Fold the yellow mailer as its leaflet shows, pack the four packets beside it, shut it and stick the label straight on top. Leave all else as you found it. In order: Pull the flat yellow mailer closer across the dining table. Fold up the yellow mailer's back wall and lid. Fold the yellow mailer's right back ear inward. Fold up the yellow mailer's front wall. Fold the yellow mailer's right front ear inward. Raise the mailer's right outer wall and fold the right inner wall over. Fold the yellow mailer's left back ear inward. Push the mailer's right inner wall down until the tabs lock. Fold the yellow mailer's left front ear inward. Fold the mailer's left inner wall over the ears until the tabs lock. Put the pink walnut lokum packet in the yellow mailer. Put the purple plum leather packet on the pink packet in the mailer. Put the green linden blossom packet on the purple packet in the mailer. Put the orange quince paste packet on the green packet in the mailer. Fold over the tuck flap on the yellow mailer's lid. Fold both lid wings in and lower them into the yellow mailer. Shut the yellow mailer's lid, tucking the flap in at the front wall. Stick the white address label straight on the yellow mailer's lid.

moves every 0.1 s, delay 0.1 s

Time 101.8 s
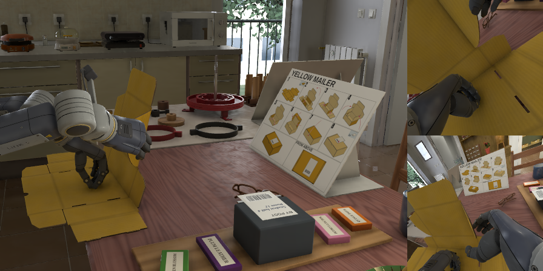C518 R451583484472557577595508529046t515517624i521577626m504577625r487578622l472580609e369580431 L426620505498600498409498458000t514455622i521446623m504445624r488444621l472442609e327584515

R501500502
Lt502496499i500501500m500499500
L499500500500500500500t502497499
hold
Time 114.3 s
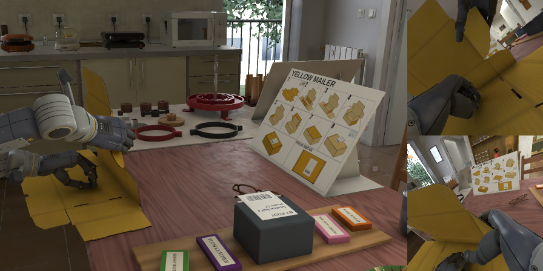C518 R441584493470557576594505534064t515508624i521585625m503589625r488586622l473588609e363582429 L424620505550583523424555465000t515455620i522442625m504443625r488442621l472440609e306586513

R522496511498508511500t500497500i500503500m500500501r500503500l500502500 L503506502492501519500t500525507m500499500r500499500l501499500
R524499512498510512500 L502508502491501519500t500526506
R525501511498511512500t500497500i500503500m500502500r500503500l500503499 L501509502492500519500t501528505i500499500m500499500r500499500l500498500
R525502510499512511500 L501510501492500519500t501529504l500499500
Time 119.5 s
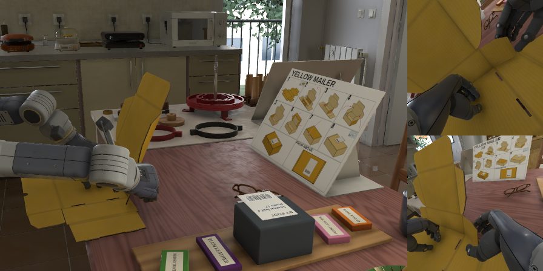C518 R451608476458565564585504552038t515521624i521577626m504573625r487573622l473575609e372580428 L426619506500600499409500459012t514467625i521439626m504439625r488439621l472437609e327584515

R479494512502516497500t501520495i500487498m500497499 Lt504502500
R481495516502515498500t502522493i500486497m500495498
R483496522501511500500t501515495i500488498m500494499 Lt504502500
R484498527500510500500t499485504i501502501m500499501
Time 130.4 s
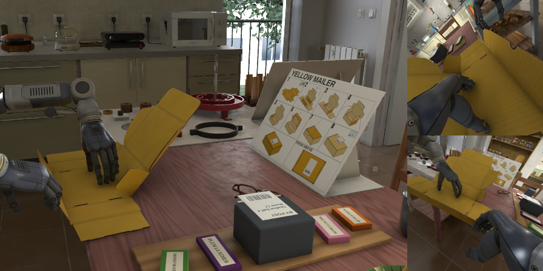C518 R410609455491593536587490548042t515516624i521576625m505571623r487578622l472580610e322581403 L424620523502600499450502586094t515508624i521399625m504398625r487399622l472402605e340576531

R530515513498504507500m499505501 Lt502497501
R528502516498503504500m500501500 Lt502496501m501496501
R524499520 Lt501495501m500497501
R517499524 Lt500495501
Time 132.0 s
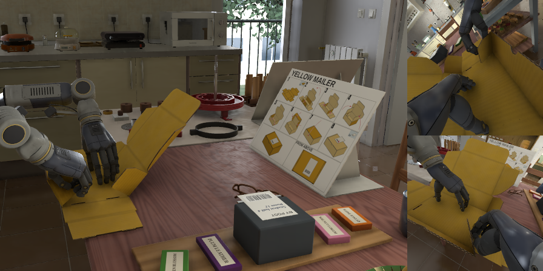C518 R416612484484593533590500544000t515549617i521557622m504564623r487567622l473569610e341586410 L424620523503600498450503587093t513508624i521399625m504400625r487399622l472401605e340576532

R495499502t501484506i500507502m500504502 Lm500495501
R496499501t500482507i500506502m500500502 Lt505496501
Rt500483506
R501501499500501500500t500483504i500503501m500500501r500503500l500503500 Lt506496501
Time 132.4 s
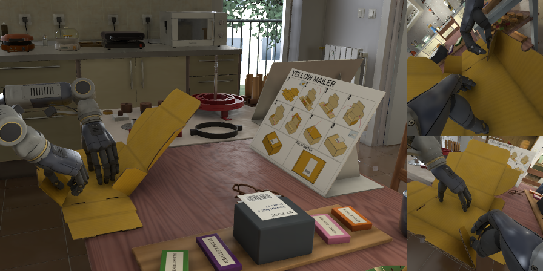C518 R414612485484593534590500543015t515535623i521564625m504565625r487564622l473566610e341586409 L424620523503600499450502587093t513507624i521399625m504400625r487399622l472401605e340576532

R503501498500503500500t500486502m500502500 Lm499495501
R504502497500504500500t500486500i500505500m500505500r500505500l500505500 Lm499494501
R504502497500504500500 Lt506497501
R505502496500505500500t499490499i500506500m500505500r500505500l500505500 Lt507497501
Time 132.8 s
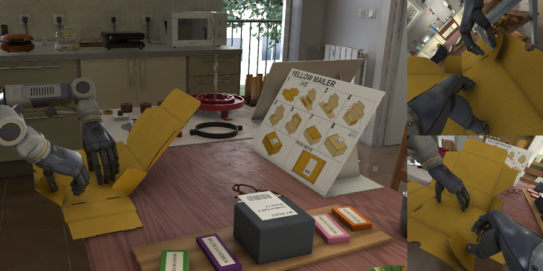C518 R416612485485593534592500540032t516520625i521567625m504568625r487568622l473570610e341586409 L424620523503600499451502587093t513507624i521399625m504400625r487399622l472401605e340576532

R505502496500505500500
R505503496500506500500t499493499i500505500m500505500r500505500l500506500
R505504495500507500500t499496500r500504500 Lm499493500
R505504492500509500500t499497500i500503500m500504500r500504500l500504500 Lt507497501
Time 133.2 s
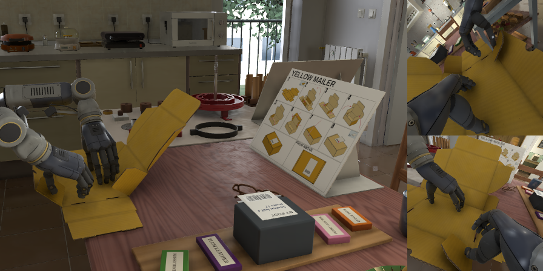C518 R418613483488593536595500531045t515513624i521573625m504573625r487573622l473576610e340586409 L424620523503600499451502587093t514507624i521399625m504400625r487399622l472400605e340576532

R506504487500513500500t499499500
R506503483500513499500i500502500m500502500r500502500 Lt508497501
R506502482500509499500t499500500 Lm499493501
R505502480500502498500i500502500m500501500r500501500l500501500 Lm499492501
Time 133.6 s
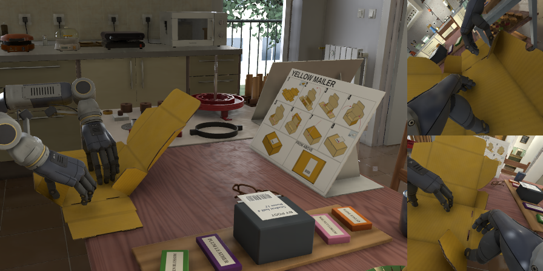C518 R421615477495593537599499515048t515512624i521576625m504576625r487576622l473578610e337585406 L424620523502600499451502587093t514507624i521399625m504400625r487399622l472400605e340576532

R505500479499494496500t500503500
R504499477499487495500m500501500r500501500l500502500 Lt508497501
R504498477500483495500t500503500
R504498479500484496500t500501500i500501500m500502500r500502500
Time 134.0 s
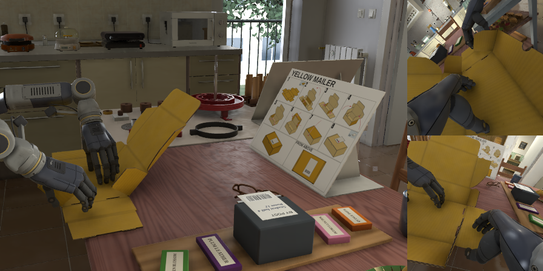C518 R423615468496593536596494526048t515514624i521577625m504577625r487577622l473580610e332584405 L424620523503600499451502587093t515507624i521399625m504400626r487399622l472400605e340576532

R503498483500486496500m500501500
R502499489500490497500 Lm498491500
hold
R500500499500499500500
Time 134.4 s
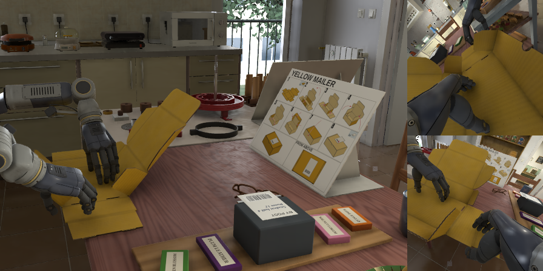C518 R424614462494593535590489543048t515515624i521578625m504578625r487579622l473580610e332585407 L424620523503600499451502587093t515507624i521399625m504400626r487399622l472400605e340576532

Lt508497501
hold
R500499499500499499500t500501500r500499500
R499497498500497497500 Lm498490500
R498494497500495494500t500503500i500499500m500499500l500499500
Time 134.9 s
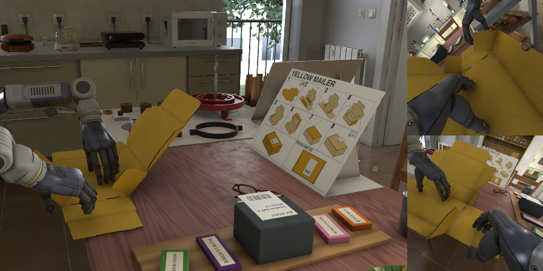C518 R424613462495594535589488544048t515515624i521578625m504578625r487579622l473580610e332584406 L424620523502600499451502587093t515507624i521399625m504400625r487399622l472400605e340576532

R497491496500492491500t501507500i500496500m500498500 Lm498490499
R496490494500490488500t500502500i500499500m500499500r500499500
R496490493501489487500t500499500m500499500
R496490493502489488500t500498500i500501500m500499500r500498500l500499500 Lm499494500
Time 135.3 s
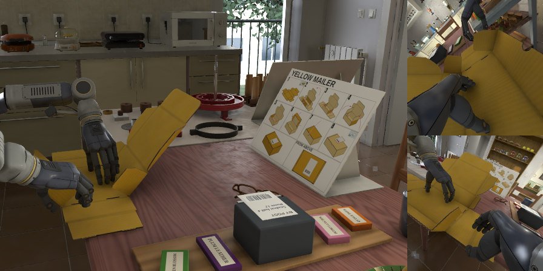C518 R422610460505594535580475555042t515520624i521576625m504577625r487578622l473579610e328583404 L424620523502600499451502587095t515507624i521399625m503396625r487399622l472400605e340576532

R496491494502489488500 Lm500495500
R497494494502490489500t500503500i500498500l500498500 Lm500497501
R499496494503491489500t500507499i500496499m500498499 Lm500499501
R500500493504492489500t500502500i500499500m500499500r500499500 Lm500500501
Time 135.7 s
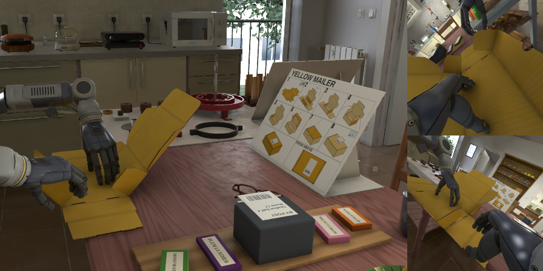C518 R422606457515591539564461566042t515519624i521576625m504576625r487576622l473578610e325582404 L425620523502600500451501587096t515508624i521399625m503393624r487399622l472400605e340576532

R501504492504493490500t500505500i500497500m500497500 Lm500502501
R503508491505493490500t500499500i500501500m500500501r500498500l500498500 Li499500500m501503502
R506511490506493488500t500505500i500497500m500499500 Lm501504502
R507513490507494488500t500498500i500499500m500499500r500498500 Lm501505502
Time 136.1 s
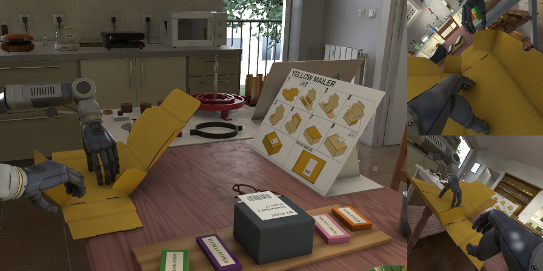C518 R423608454525584548549446569036t515523624i521573625m504574626r487575622l473577610e324582405 L425620523502600499451502587096t516508624i521399625m503393624r487399622l472400605e340576532

R506512491506495491500 Lt507496501m501506502
R504508493504497494500 Lm501507502
Lm501508502
R499501500500499499500 Lt506495501m501509502
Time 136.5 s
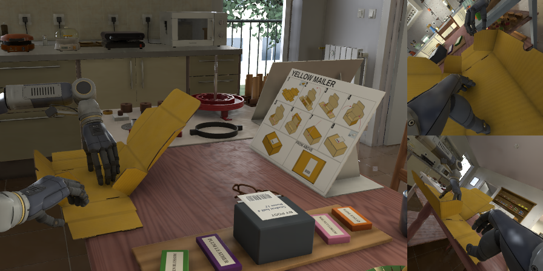C518 R426612450532577556538436566036t515522624i521572625m504573625r487573622l473576610e327583407 L425620523502600499451502587096t516509624i521399626m504394625r487399622l472400605e340576532

Lm501509502
R500500500500500500500 Lm501510502
R500506500501501500500 Li500499500m501511502
R500518500502501499500 Lm501512502
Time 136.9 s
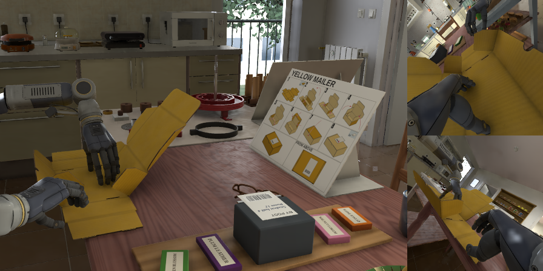C518 R426612451532576556537435567036t515521624i521572625m504573625r487573622l473576610e327583407 L425620523502600499451502587096t516509623i521399626m503394625r487399622l472400605e340576532

R502523502502500499500 Lm501513502
R507518505 Lt506494502i501499500
R511510506501500499500 Lm502514502
R513503506 Lt505494501m502515502
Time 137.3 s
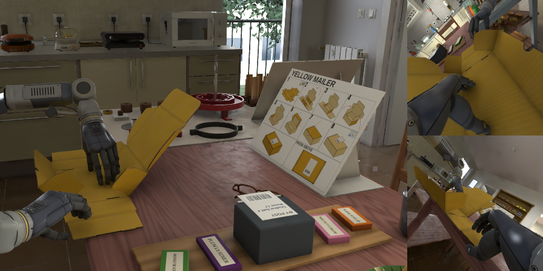C518 R428620452533575558537433565036t515521624i521572625m504573625r487573622l473576610e331585409 L425620523502600499451502587096t516510623i521399626m503395625r487399622l472400605e340576532

R512495505 Lt505494501i500499499
R510485503 Li500499499m502516502
R508476503500499500500 Li500498499m502517502
R507471505501498499500t498502500 Li500497498
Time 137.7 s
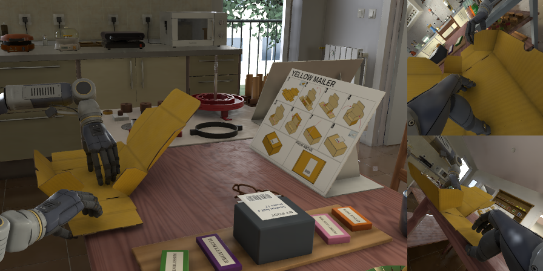C518 R433617454533574559537433564038t517519624i521572625m504573625r487573622l473576610e335585411 L425620522503600499450503587096t517510623i521402626m504396625r487399622l472400605e340576531

R505468508502496499500 Lt502494502i500496498m501515502
R503466511502495499500t497503500 Lt501494502i500495497
R500465514502494499500t497504500 Lt500494502i501493496
R497467518501494499500t497505500 Lt499494501i501491495
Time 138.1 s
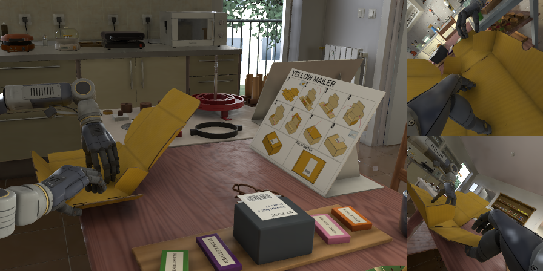C518 R434603457530572562532431565039t516519625i521572625m504573625r487573622l473576610e338586412 L425620522503600498450503587095t518510624i521401626m504399625r487399622l472400605e340576531

R495469521502494499500t498505500 Li501495497
R493472523502493499500t498505499 Lt498494501i500501501
R492475524503493499500 Li500504503
R491478526504493499500 Lt498493501
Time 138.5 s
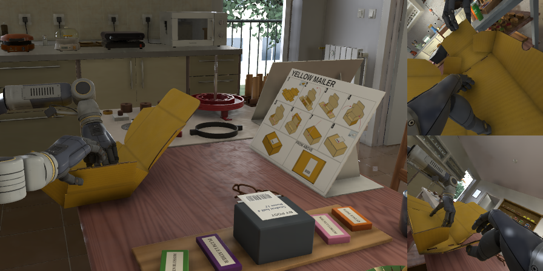C518 R432590467525570567524429566036t513521625i521572625m504573625r487573622l473576610e341586413 L425620522503600498450503587096t517510623i521395624m504399625r487399622l472400605e340576531

R489481528506492498500t500503499 Lt497493501i500503501
R488485530508493497500t501503499
R487491531508495498500t502503500 Lt497493501
R487496528506499499500 Lt496494501m502513502
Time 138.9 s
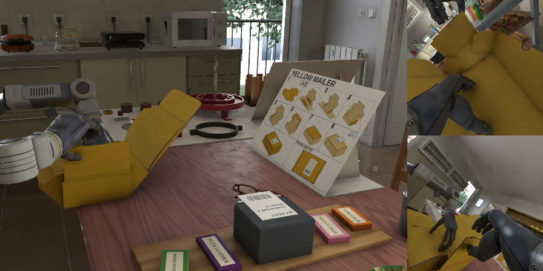C518 R427582479519563575515422561036t513522624i521572625m504573625r487573622l473576610e342586413 L425620522502600498450503586095t517509623i521399625m504399625r487399622l472400605e340576531

R488503525502502499500t502502500
R489510522496503501500t502502500 Lt496494501
R492514516490502503500 Lt495494501m502512502
R495515509486500504500t502499500
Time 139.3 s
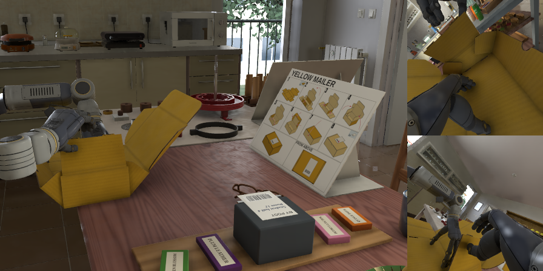C518 R422584490521564574517423561033t514524624i521572625m504573625r487573622l473576610e339586410 L425620522503600498450503586095t516509623i521399625m504399625r487399622l472400605e340576531

R498513504485500504500t502498500
R499511501484500504500t502497500
R500510499482501505500t502496500i500499500m500498499r500501500
R501510497482502506500t503495501i500498500m500496499 Lt495494501m502512501
